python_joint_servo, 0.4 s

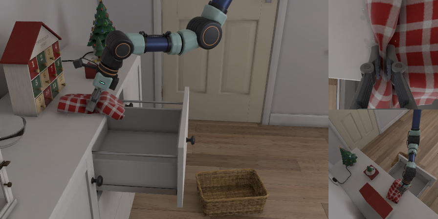R joints -32 25 71 -12 -72 26, 521 273 826, 46 6 -89, 13 -99 0, 7. Torso joints 379. Base. Camera 174 1260 1329, 9 -89 -45, -100 -10 0
arm.servo_j([-0.559, 0.439, 1.244, -0.205, -1.251, 0.450])
arm.gripper.move(0.007)
torso.move(0.379)
base.move(0.000, 0.000, 0.000)

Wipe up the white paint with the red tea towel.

arm.servo_j([-0.597, 0.512, 1.124, -0.221, -1.213, 0.499])
arm.gripper.move(0.005)
